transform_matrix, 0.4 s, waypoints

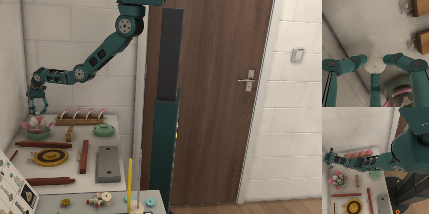R 625 -142 69, 0 0 -100, -83 55 0, 33, tips 0 -25 152, 21 12 152, -21 12 152. Base. Camera -198 1366 699, 8 -94 -33, -99 -11 7
matrix: -0.552 -0.834 0.005 0.625 -0.834 0.552 0.001 -0.142 -0.004 -0.003 -1.000 0.069; gripper: 0.033; thumb: 0.000 -0.025 0.152; index: 0.021 0.012 0.152; middle: -0.021 0.012 0.152
base: 0.000 0.000 0.000

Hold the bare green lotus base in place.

matrix: -0.552 -0.834 0.003 0.625 -0.834 0.552 0.002 -0.141 -0.003 -0.001 -1.000 0.163; gripper: 0.018; thumb: 0.000 -0.015 0.148; index: 0.009 0.005 0.145; middle: -0.008 0.005 0.146
